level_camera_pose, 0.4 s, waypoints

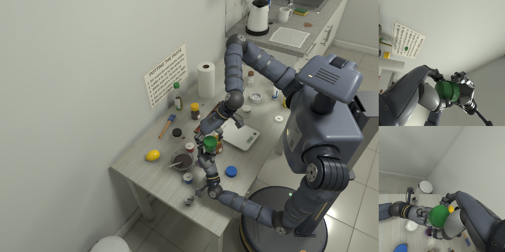R 26 878 717, 0 100 1, -96 0 -27, 68, tips 15 5 124, 24 88 126, 7 89 125, -10 40 66, -21 39 59. L 21 912 717, 30 -93 23, 63 0 -78, 42, tips 14 -16 124, 23 -73 125, 7 -74 125, -10 -43 55, -22 -42 51. Base. Camera 1957, -5 73 68, 100 7 0
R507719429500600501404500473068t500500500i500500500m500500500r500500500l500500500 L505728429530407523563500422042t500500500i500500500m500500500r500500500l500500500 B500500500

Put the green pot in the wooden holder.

R506720430500600500443500418068r500500499 L505728429529407523563501422027t504466491i499518496m499518494
